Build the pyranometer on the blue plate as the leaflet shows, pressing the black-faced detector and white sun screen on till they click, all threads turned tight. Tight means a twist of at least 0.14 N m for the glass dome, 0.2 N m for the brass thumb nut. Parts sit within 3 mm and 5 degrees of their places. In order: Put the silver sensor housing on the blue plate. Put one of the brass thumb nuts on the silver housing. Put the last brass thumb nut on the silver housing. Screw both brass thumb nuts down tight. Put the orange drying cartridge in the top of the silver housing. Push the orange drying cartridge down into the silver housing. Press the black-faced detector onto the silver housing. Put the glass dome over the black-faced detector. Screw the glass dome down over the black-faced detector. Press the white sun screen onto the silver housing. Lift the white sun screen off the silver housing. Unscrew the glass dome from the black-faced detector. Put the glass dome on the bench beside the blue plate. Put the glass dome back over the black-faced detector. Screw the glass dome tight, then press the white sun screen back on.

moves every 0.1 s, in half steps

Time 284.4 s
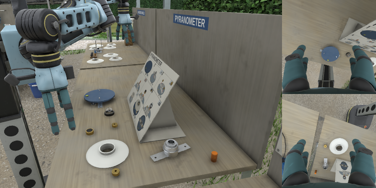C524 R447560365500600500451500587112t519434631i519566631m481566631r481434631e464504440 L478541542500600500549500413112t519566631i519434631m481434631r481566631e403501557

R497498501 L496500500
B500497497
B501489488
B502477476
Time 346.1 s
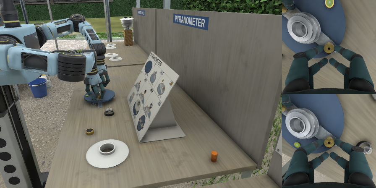C524 R439608497504600506581501442027t519479631i519522632m481510627r481491627e440544419 L438608536497600493415501552027t519521631i519478631m481489627r481509627e398521595

R518502486524366487500t499500500m500505501r500495501 L475504510475352510500i500499500m500495501r500505501e452508543
R521502493519360494500i500501499m500508502r500491502 L473502505482346505500m500493502r500509502e457498534
R524500496510358498500t499500500m500509503r500490503 L470500497490344502500m500493503r500510503e470494521
R525498503497358496500m500508503r500492503 L471498490501344503500m500493503r500509503e489484504
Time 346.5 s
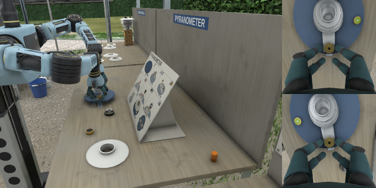C524 R442608496498599516599500512028t518479631i519523631m481518630r481483629e438543411 L434608537505599484404500473029t519522631i519478631m481482630r481517629e391521601

R522496509487358494500r500494502 L475496483510344507500
R518494513480358486500m500503501 L481494480516344517500m500497501
R514494516477364482500 L485492477520350523500
R507494512482398482500 L491494482515388520500r500501500
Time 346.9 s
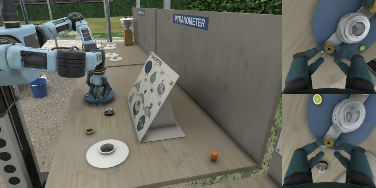C524 R445608497497600504565499576028t518478631i519523631m481521631r481479631e441540419 L431608534504600497453499412029t519522631i519478631m481479631r481521631e395519597

R503496508m500501500 L493496488509434513500m500499500r500501500
hold
hold
hold
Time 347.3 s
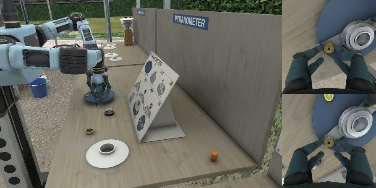C524 R446607498500600500551500586028t518478631i519523631m481522631r481478631e441539423 L431607533500600500471500404029t519522631i519478631m481478631r481522631e398518594

hold
R499500497499504502500t501504500i500496500m500495500r500504500 L498500499500504500500t500495500i500505500m500505500r500496500
R497500496503514504500 L499500502499514497500
R494500490508550511500i500496500m500495500r500505500 L500502509493552488500t500495500m500505500r500496500e480498519
R489502486516588517500t500498500i500496500m500496500 L504504515486596478500t500499500i500502500m500501500r500499500e458504540
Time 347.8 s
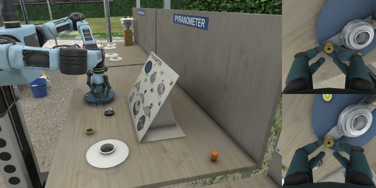C524 R445607498499600501557500582023t519480631i519520631m481518631r481482631e441539422 L431608533502600499464499407022t519519631i519480631m481482631r481518631e397519594

R484504483521618517500t500503500i500495499m500496499r500504499e486514438 L508504520483630476500t500493498i500510497m500509497r500491497e451510545
R481504484522634513500t500509497i500486495m500487495r500512495 L515504520483648481500t500487495i500519492m500517493r500483493
R477502489516640508500t500515494i500478490m500480490r500520490 L519502516487654489500t500484493i500524489m500521490r500479490
R475500492509642504500t500515494i500477490m500482491r500518491 L524500510494656495500r500485493
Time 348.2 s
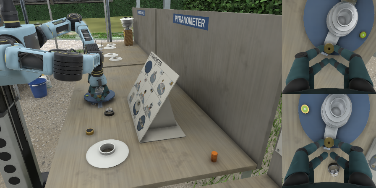C524 R443608496497599514595499530019t519483630i519518631m481506627r481493627e439542413 L433608536506599486411499454019t519517631i519482631m481494627r481506626e391521601

R474498498496642503500t500515494i500476489m500487494r500513494 L527498504504658497500t500483493i500525489r500489495
R473496505487642505500 L526496497512658497500m500511495r500489495e544502464
R477494511478642509500 L525494490522658491500e552490452
R480494513475636515500 L520492485527650486500e550482448
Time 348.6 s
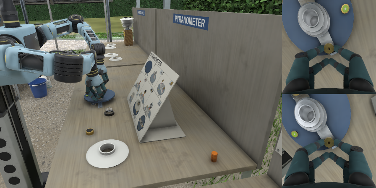C524 R440608496504599510590501456019t519483630i519517631m481505627r481494627e439543415 L437608536497599489406501535019t519517631i519482631m481495627r481506627e396522597

R486494511480602513500 L513492486522610486500
L507494490513564491500t499484494i500523490m500510495r500490495
hold
Lt499485495m500509496r500491496
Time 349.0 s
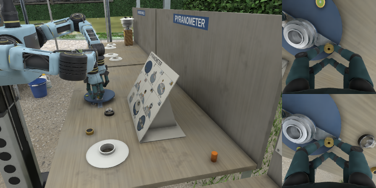C524 R438608498501600500563500422019t519483630i519517631m481505627r481494627e441544422 L439608535500600500433500574019t519517631i519482631m481495627r481506627e400520592

Li500522491
L500498500500500500500t500486495m500508496r500492496
Li500520492m500507496r500493497
R496498498500500500500 Lt500488496i500518493m500505498r500495498
Li500517494m500504498r500496498
Rt500511496i500482492m500491495r500509495 Lt500492497i500513496m500503499r500497499
R498498499500496500500t500504499i500494498m500497499r500503499 L498498499500494500500t500497499i500504498m500501499r500499499
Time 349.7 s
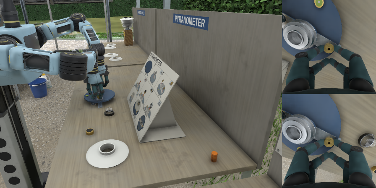C524 R438608498500600500562500422019t519483630i519518631m481505627r481494627e441544422 L439608535500600500434500575019t519517631i519482631m481494627r481507627e400520592

R499498497504486497500t500499500i500501500m500501500r500499500 L497498501497484501500t500501500i500499500m500499500r500501500
R504500493511450492500t500497500i500503500m500503500r500497500 L493500505488446507500t500503500i500497500m500497500r500503500
R509502486518412486500t500496500i500503500m500504500r500496500 L486502511479402512500t500505500i500495500m500495500r500505500
R514504485525382485500 L479504512473368514500m500496500r500504500e456512545
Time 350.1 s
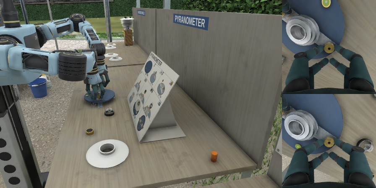C524 R439608497503600504576500435025t519480630i519521631m481508628r481491627e440543419 L438608536498600495420501560026t519521631i519479631m481491628r481510627e398521594

R518504486526366488500t499500500i500501500m500505501r500495501 L475504510475352510500t500502500i500499500m500496501r500504501
R520502492519360494500t500500501m500509502r500492502 L471502504482346505500t500499500m500492502r500507502
R522500495510358498500m500510503r500491503 L470500497490344502500t500499500m500491503r500508503e463506531
R523498502497358496500t500499500m500508502r500492502 L471498490503344504500m500492502r500507502e488506512
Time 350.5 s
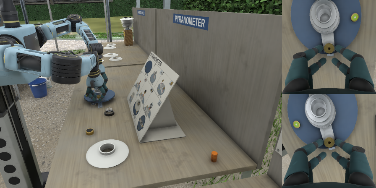C524 R442608496500599516600500502027t519479631i519522631m481516629r481484629e438543411 L434608537503599484401501484029t519522631i519478631m481484629r481516629e391522601

R522496509487358494500t500499500m500506502r500495502 L476496486510344507500m500495502r500505502e514502489
R520494514480358486500r500497501 L481494480518344518500m500497501e541492466
R514494516476364481500 L486494478520350523500m500498501r500502501e554490453
R507494512481400484500r500499500 L491494482515388520500
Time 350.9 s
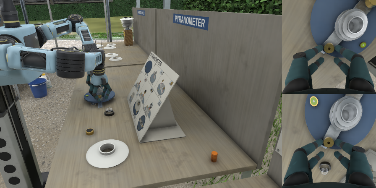C524 R445608497496600505571499570028t519478631i519522631m481522631r481479631e441540419 L431608535505600495445499416028t519522631i519478631m481479631r481521631e395521598

R503496508489440490500r500499500 L493496488509434513500m500499500r500501500
Lr500501500
R497498501499492497500
hold
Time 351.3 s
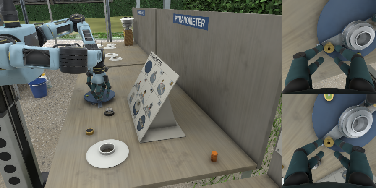C524 R446607498500600500551500586028t519478631i519522631m481522631r481478631e441539423 L431608533500600500471500404028t519522631i519478631m481478631r481522631e398521595

hold
R496500498500504500500t500505500i500496500m500495500r500504500 L498500499501504498500t500495500i500505500m500505500r500495500
R497500496503514504500 L499500502498514495500
R493500492509550509500t500505500i500496500m500495500r500504500 L500502509493552488500t500495500i500505500m500505500r500495500
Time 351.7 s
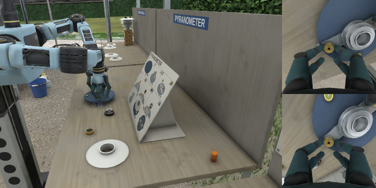C524 R446607498500600500553500585023t519481631i519519631m481519631r481481631e441539423 L431608533501600500469500405023t519519631i519480631m481481631r481519631e398521595

R489502486516588517500t500501500i500499500m500498500r500501500 L504502515486596478500t500497498i500505498m500504498r500496498
R484504483521618517500t500507497i500490497m500491496r500509497 L508504520482630478500t500491496i500514494m500512495r500488495e449512544
R481504484522634515500t500512495i500481492m500482492r500517493 L515504519483648481500t500486494i500522490m500520491r500480491
R477502489516640508500t500516493i500476489m500479489r500521490 L519502516487654489500t500485494i500523489m500518491r500482491
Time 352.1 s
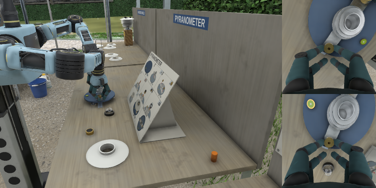C524 R444608496495599511588499547020t519483631i519518631m481509628r481489628e440542415 L432608536507599489423499436019t519517630i519482630m481493627r481507627e391523601

R475500492509642504500m500485493r500515493 L524498510494656495500t500484494i500524490m500512494r500487494
R474498498496642503500t500516494i500476489m500489495e501504507 L525496503504658497500r500489495
R476496504487642505500i500475489r500511495e509498536 L526496497512658497500
R478494509478642509500 L523494489522658491500e551486454
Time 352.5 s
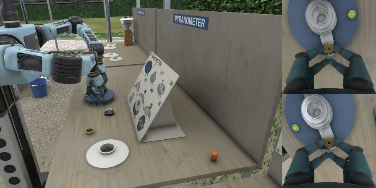C524 R440608496503599513597500474019t519483630i519518631m481505626r481493627e439543413 L436608537498599486401500514019t519517630i519483631m481494626r481506627e393524600

R480492513475636515500 L520492485527650486500e551482449
R486494511480602513500 L513492486522612486500
hold
R495496502494526504500
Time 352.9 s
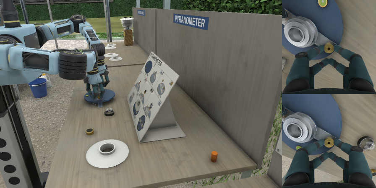C524 R438608498501600501565500424019t519483630i519518631m481505627r481493627e441543421 L439608535499600499431500572019t519517630i519482631m481494626r481505627e399522593

hold
hold
hold
R497498496501496498500t500512496i500482493m500492496r500508496 L498498499500496500500t499488496i500519492m500508496r500492496
